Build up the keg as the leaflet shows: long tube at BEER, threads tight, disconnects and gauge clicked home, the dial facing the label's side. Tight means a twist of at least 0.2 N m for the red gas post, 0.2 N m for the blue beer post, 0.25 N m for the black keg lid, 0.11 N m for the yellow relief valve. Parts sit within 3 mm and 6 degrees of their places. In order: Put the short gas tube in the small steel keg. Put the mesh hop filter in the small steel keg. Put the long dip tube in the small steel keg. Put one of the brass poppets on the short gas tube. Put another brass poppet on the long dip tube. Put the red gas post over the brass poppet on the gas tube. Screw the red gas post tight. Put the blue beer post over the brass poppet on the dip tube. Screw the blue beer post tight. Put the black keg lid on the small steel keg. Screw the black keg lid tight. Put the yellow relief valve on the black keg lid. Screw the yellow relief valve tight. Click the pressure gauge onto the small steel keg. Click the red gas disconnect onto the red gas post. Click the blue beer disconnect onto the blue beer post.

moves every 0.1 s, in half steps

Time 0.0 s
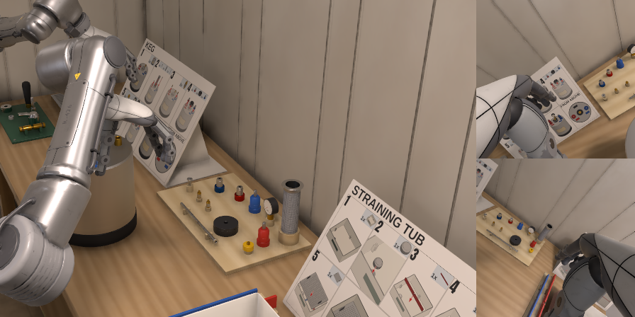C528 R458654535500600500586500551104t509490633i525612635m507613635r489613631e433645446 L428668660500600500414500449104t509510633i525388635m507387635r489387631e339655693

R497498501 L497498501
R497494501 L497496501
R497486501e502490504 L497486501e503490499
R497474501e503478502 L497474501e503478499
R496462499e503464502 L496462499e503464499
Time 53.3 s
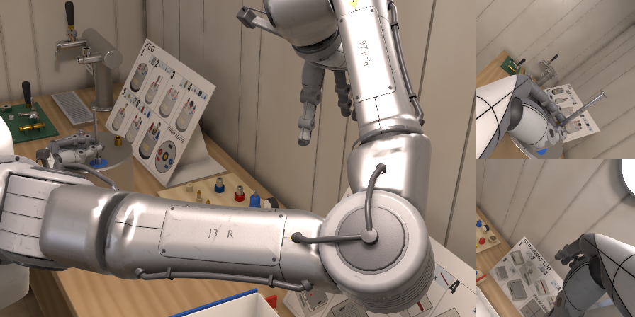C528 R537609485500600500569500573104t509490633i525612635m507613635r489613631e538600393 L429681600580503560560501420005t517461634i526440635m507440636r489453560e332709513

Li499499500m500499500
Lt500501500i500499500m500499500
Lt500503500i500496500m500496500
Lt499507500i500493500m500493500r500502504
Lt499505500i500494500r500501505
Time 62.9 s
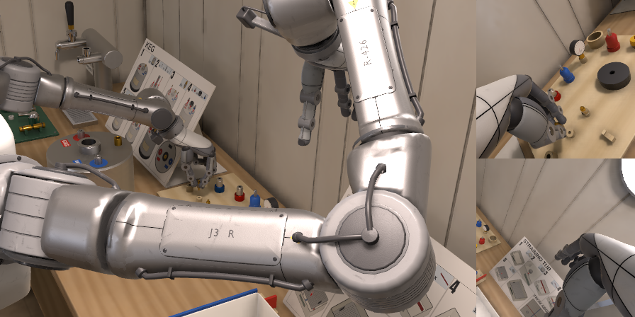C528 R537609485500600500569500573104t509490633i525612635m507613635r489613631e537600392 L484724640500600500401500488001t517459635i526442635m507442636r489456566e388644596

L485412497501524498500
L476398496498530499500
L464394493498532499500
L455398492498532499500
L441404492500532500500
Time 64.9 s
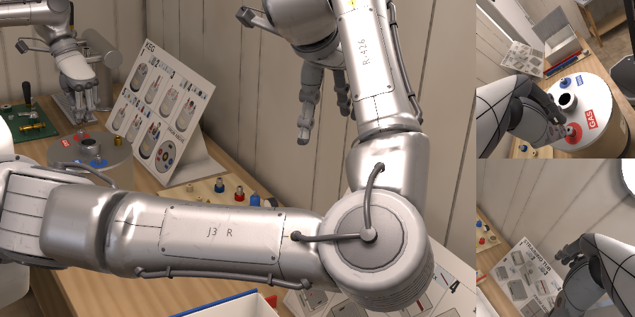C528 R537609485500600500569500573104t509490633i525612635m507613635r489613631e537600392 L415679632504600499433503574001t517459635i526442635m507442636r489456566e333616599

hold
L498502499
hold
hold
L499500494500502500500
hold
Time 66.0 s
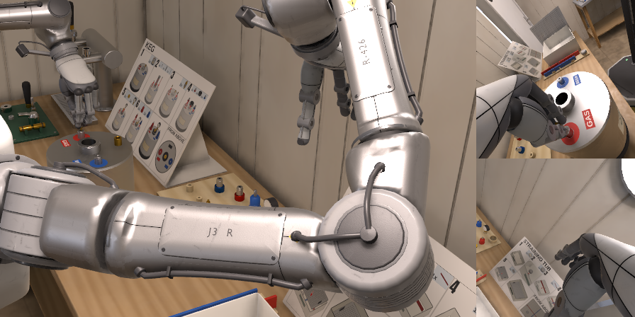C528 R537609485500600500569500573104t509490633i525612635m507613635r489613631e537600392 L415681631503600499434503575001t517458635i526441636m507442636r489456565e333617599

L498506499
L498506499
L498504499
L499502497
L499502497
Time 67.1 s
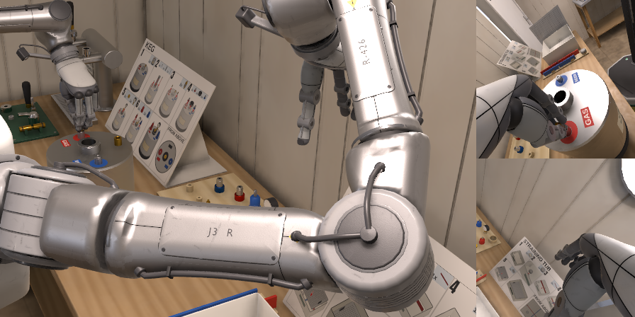C528 R537609485500600500569500573104t509490633i525612635m507613635r489613631e537600392 L415683631503600498434503575002t517460635i526441636m508441637r489456565e333618599

hold
Lt500501500i500498500m500499500
Li500498500m500498500
Lt499505500i500495500m500494500
Lt499506499i499493499m500492499r500501503
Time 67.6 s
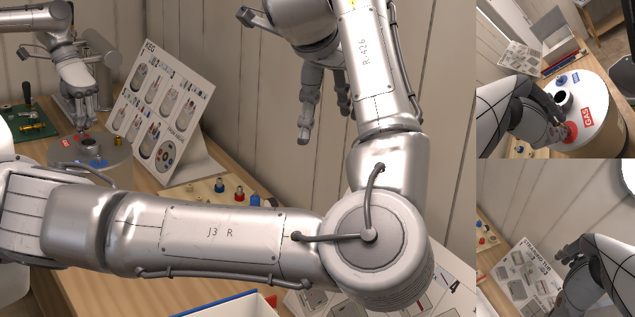C528 R537609485500600500569500573104t509490633i525612635m507613635r489613631e537600392 L415683631503600499434503575010t516463635i526437636m507437636r489456565e333618599

Lr500501504
Lr500501505
Li500499500m499499500
hold
L498496499r500500501
L498492499
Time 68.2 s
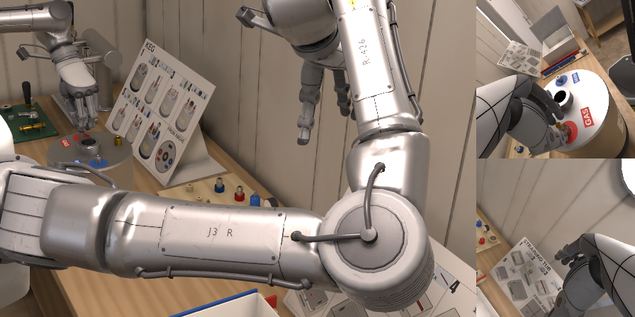C528 R537609485500600500569500573104t509490633i525612635m507613635r489613631e537600392 L415683631503600498434503575018t516466634i525432635m507432636r489457571e333618599

L499484497
L498476496
L505466496500496500500
L519454496500490500500
L545462497502482501500
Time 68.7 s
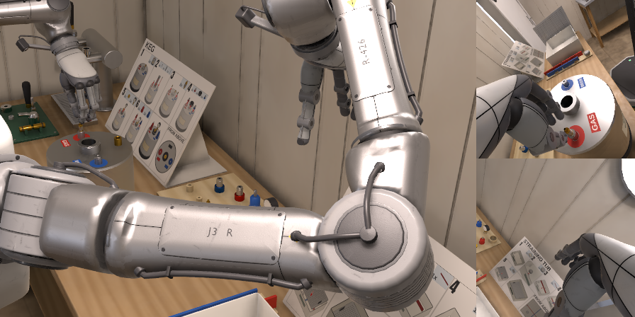C528 R537609485500600500569500573104t509490633i525612635m507613635r489613631e537600392 L416676631504600499431503572018t516467634i525432635m506432636r489457571e333615599

L575484495502478501500e542498513
L595512494500474500500
L602528496500474500500
L600540495500474500500
L597546495502472501500
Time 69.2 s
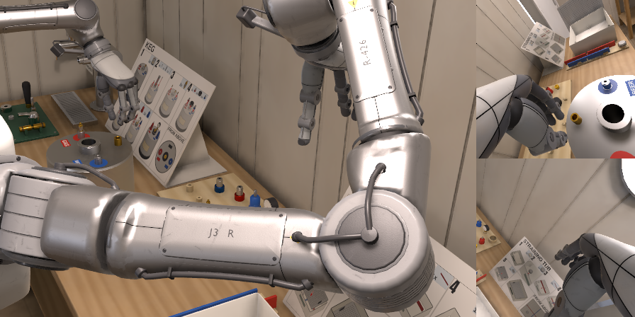C528 R537609485500600500569500573104t509490633i525612635m507613635r489613631e537600393 L437678631502600499418502558018t516467634i525432635m506432636r489457571e346619602

L594550493503472499500
L593552495501472498500
L593556495501472498500e575532502
L591560494503474499500
L590560495503474499500
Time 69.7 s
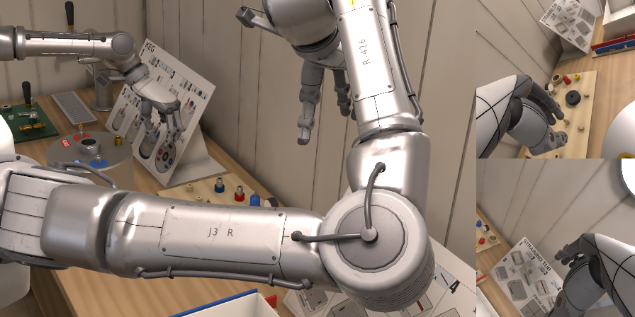C528 R537609485500600500569500573104t509490633i525612635m507613635r489613631e537600392 L462691630501600499407501536018t516467634i525432635m506432636r489457571e364627603

L585564495503472499500
L580568496503472499500
L575574495503474499500
L565574496503476499500e576542476
L551570496503478499500e560536475
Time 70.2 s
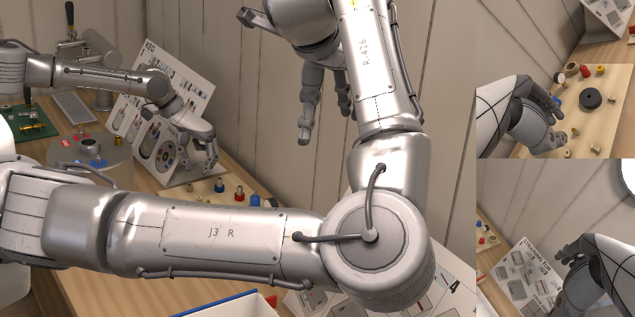C528 R537609485500600500569500573104t509490633i525612635m507613635r489613631e537600392 L485711629500600499401500511018t516467634i525432635m506432636r489457571e383637599

L533560498504482498500
L516548498504486498500
L503534499501490498500
L498524499
L497514501
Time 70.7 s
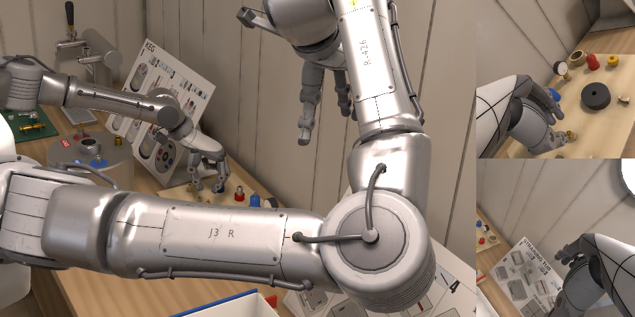C528 R537609485500600500569500573104t509490633i525612635m507613635r489613631e537600392 L490723629500600499400500500018t516467634i525432635m506432636r489457571e390643595

L498506499
hold
hold
L497498498
hold
hold
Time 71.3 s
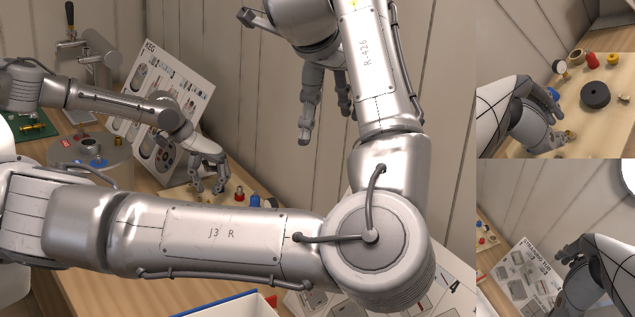C528 R537609485500600500569500573104t509490633i525612635m507613635r489613631e537600392 L490724629500600500400500500018t516467634i525432635m506432636r489457571e390644595

L496512499
L496528499
L497536498
L497532501502498501500
L498524499
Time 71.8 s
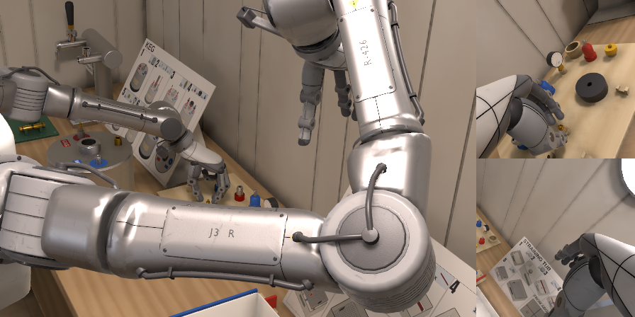C528 R537609485500600500569500573104t509490633i525612635m507613635r489613631e537600392 L490731629500600500400500499018t516467634i525432635m506432636r489457571e392648593

L498514499
L496508499
L497504498
L497502498
hold
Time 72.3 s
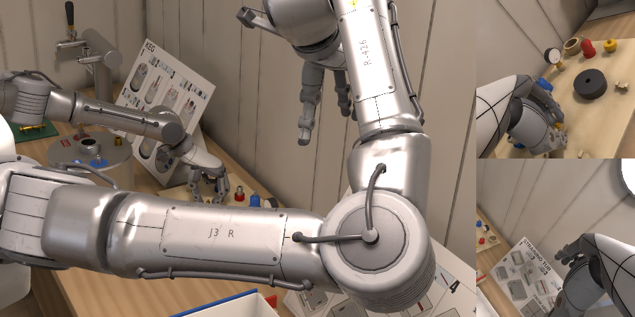C528 R537609485500600500569500573104t509490633i525612635m507613635r489613631e537600392 L490734629500600500400500499018t516467634i525432635m506432636r489457571e393650592

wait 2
Lt501497500i500503500m500504500
Lt501495500i500504500m500505500
L497496498i500505500m500505500
Lt501496500i500505500m500506500
Lt501496500i500505500m500505500
